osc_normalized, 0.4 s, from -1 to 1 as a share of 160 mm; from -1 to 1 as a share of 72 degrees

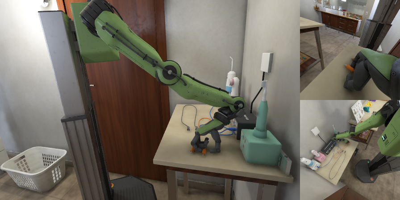R 401 -374 -3, -19 -33 -93, -92 39 5, 13, tips 18 27 106, 17 68 108, 6 43 74, -10 40 66. Base. Camera 119 -823 373, 17 95 -27, 97 -20 -9

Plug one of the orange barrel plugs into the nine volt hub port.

[0.000, -0.004, 0.003, 0.000, 0.000, 0.000, 0.79, 0.008, 0.029, 0.001, 0.004, -0.030, -0.001, 0.000, 0.000, 0.000, 0.000, 0.000, 0.000, 0.000, 0.000, 0.000]
